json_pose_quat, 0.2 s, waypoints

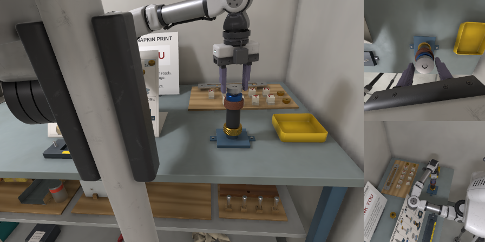R 525 -330 180, 0 -1 -100, 26 -96 1, 53. Base. Camera -75 -261 407, 87 13 -48, 11 -99 -7
{"arm": {"position": [0.525, -0.330, 0.180], "rotation": [0.004, 0.991, 0.133, -0.001], "gripper": 0.053}, "base": [0.000, 0.000, 0.000]}

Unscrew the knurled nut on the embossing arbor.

{"arm": {"rotation": [0.003, 0.990, -0.141, 0.002]}}
